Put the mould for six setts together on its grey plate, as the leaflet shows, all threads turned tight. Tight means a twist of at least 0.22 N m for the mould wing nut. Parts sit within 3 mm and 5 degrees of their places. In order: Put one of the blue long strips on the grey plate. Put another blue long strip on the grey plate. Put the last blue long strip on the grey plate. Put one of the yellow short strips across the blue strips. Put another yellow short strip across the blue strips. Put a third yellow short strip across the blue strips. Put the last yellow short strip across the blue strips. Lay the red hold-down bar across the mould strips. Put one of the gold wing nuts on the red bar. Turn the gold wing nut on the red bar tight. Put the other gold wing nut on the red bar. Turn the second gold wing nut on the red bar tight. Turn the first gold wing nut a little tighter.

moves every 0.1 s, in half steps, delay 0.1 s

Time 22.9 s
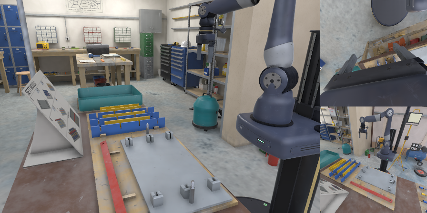C518 R554530530500600501528501404110e608449469

hold
B504496500
B513487500
B524477500
B532469500
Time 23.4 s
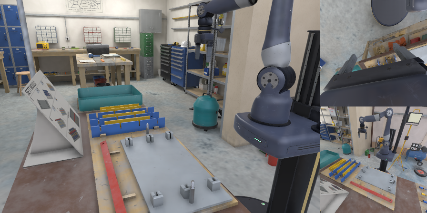C518 R551530532500600501528501404110e606449471

B535466500
B531469500
B523477500
B511489500
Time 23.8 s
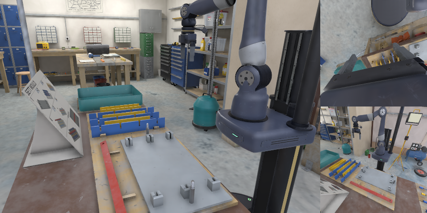C518 R531531543500600500528500404110e586449482

hold
hold
hold
hold
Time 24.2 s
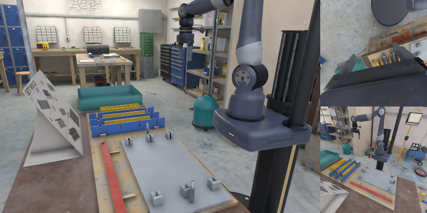C518 R531530543500600500528501404110e585449482

R486508486500500500460
R473518468500500500460
R454530447500498500460
R443538434500498500460
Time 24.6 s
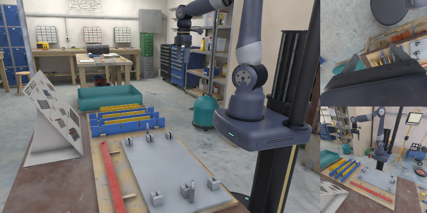C518 R525534536500600501528501404088e584449482

R436540428500498500460
R435540426500498500460
R435542424498498501460
R435542426498498501461
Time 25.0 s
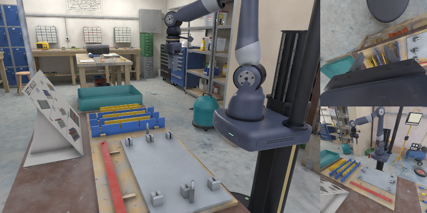C518 R511543521500600501530500405052e577450482

R436540428
R435540426500498500500
R435542424500496500500
R434542427499496503500
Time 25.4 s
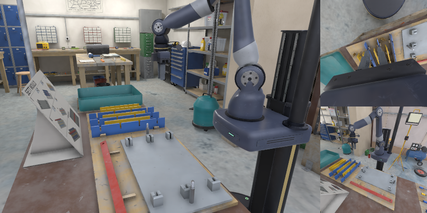C518 R498551507501600501531500405022e570452482

R434542429
R437540430498498501500
R435542426
R436542428
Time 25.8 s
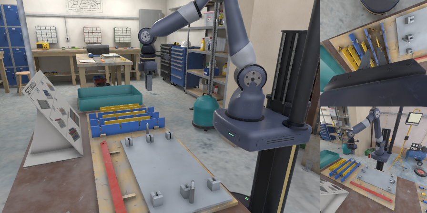C518 R484560491501600500533500406022e556456480

R439548431501498502500
R444558438
R451572446498498501500
R463580459498498501500
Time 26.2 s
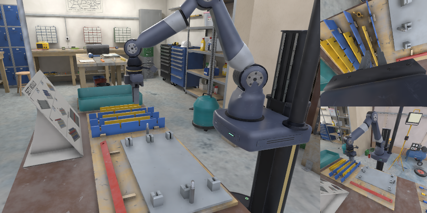C518 R471572476501600501534501406022e541464475

R481570477
R493550492
R499528498
hold
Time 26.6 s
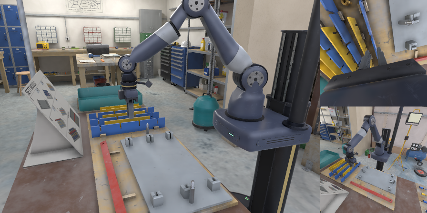C518 R466586472501600500535500406022e531472473

R503498501
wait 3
R503498501
hold
R503498501
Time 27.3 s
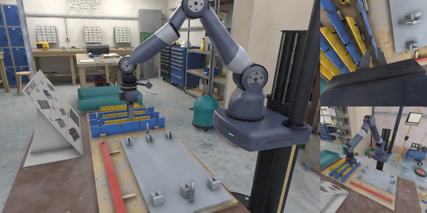C518 R467586471500600500535500406022e530473473

hold
R503498501
hold
R499508498
R498524494
R497538493501500502500
R499542496
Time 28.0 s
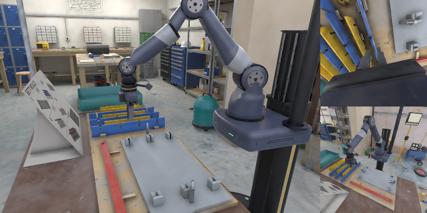C518 R466590471500600500535500406022e528475472

R502534499
hold
hold
R500498500
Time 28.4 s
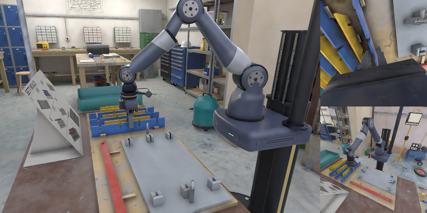C518 R466596470500600500535501406022e526477472

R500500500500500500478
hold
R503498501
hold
